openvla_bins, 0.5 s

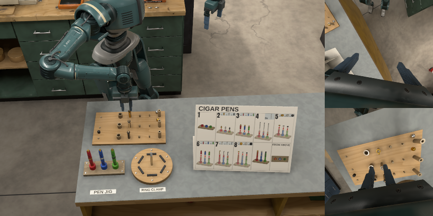R -166 0 1799, 1 69 73, 100 -2 1, 25. L 240 -416 1823, 1 68 74, 58 -60 55, 110. Base. Camera 1441, -1 -68 -74

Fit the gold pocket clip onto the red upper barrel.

132 126 164 129 130 127 59 128 128 128 128 128 128 255 128 128 128
